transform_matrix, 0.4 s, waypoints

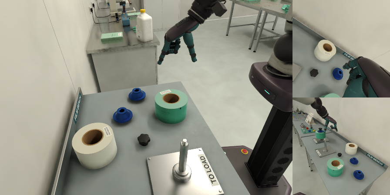R 530 104 363, 0 0 -100, 100 0 0, 72, tips 15 -12 123, 16 105 124, 6 44 75, -10 40 67, -22 38 61. Base. Camera 637 676 637, 1 -80 -59, -100 4 -6
matrix: 0.000 1.000 -0.002 0.530 1.000 0.000 -0.002 0.104 -0.002 -0.002 -1.000 0.363; gripper: 0.072; thumb: 0.015 -0.012 0.123; index: 0.016 0.105 0.124; middle: 0.006 0.044 0.075; ring: -0.010 0.040 0.067; little: -0.022 0.038 0.061
base: 0.000 0.000 0.000

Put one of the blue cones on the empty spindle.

matrix: 0.000 1.000 -0.006 0.554 0.997 0.000 0.073 0.063 0.073 -0.006 -0.997 0.325; gripper: 0.051; thumb: 0.015 0.000 0.124; index: 0.016 0.094 0.125; middle: 0.006 0.043 0.075; ring: -0.010 0.041 0.066; little: -0.021 0.039 0.059
